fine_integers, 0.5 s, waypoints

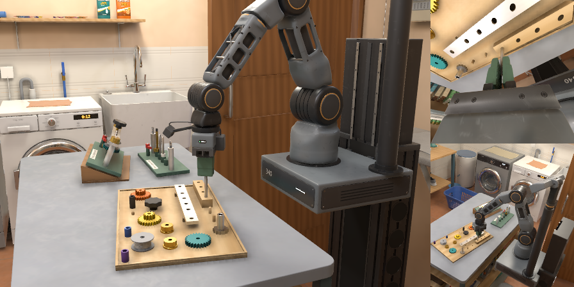R 423 56 102, 1 0 -100, -51 -86 0, 7. Base. Camera 804 1060 439, -36 -90 -24, -93 38 0
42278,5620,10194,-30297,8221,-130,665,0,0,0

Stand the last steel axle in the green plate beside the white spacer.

42352,-335,18853,-30340,8223,-71,0,-1,0,2
